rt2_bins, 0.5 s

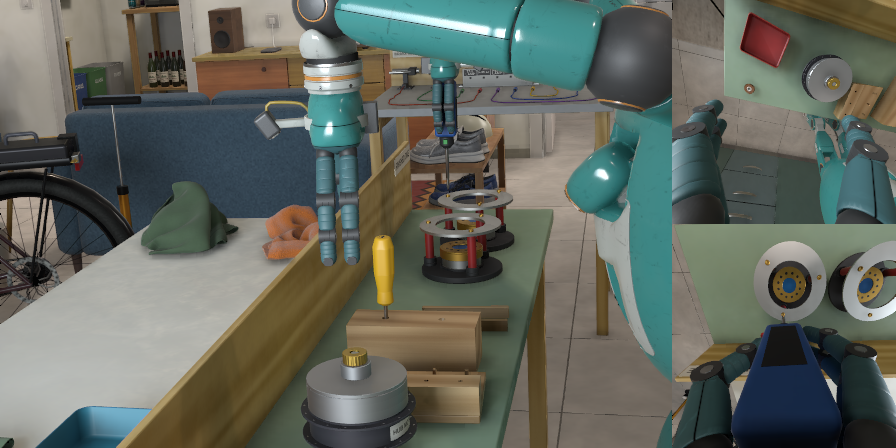R 347 -669 245, 0 0 -100, 15 99 0, 35, tips 0 -26 144, 12 26 146, -12 27 146. L 477 402 332, 0 0 -100, 0 -100 0, 126, tips 0 75 145, 12 -74 147, -12 -74 147. Base. Camera 385 1495 637, 9 -96 -26, -100 -7 -7

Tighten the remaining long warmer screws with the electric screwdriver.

0 128 128 130 128 128 128 214 128 128 128 128 128 128 128 128 128 128 128 128 128 128 128 0 128 128 128 128 128 128 128 128 128 128 128 128
